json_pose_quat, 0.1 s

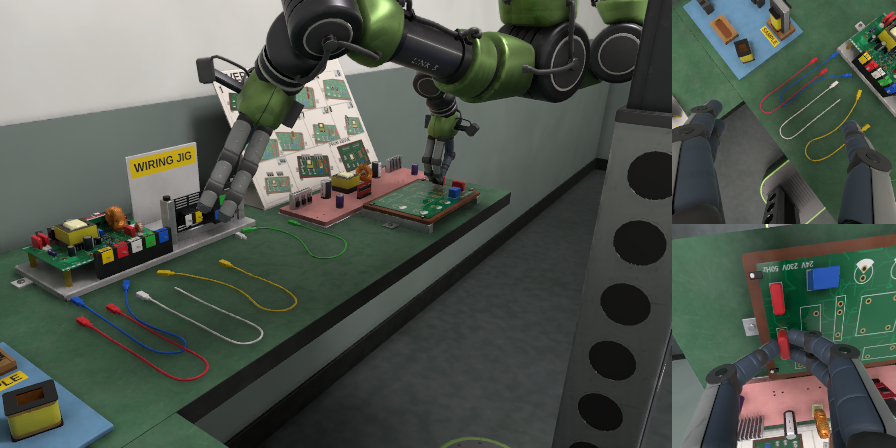R 346 -219 55, -1 6 -100, 2 100 6, 6, tips 0 -11 144, 12 11 146, -12 12 146. L 281 489 214, 30 40 -87, 73 -68 -6, 126, tips 0 75 145, 12 -74 147, -12 -74 147. Base. Camera -206 908 418, 56 -74 -37, -80 -60 1
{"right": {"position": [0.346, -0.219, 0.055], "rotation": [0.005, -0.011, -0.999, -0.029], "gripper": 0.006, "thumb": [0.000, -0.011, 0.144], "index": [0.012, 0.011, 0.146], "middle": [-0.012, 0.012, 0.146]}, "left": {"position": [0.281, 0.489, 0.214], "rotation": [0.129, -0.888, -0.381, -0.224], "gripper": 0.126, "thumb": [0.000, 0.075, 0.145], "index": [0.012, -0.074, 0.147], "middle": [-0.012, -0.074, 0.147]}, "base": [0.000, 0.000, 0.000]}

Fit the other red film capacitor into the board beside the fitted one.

{"right": {"position": [0.346, -0.220, 0.047], "rotation": [0.004, -0.011, -0.999, -0.033], "gripper": 0.000, "thumb": [0.000, 0.011, 0.132], "index": [0.012, -0.009, 0.136], "middle": [-0.012, -0.008, 0.137]}, "left": {"position": [0.282, 0.489, 0.214]}}
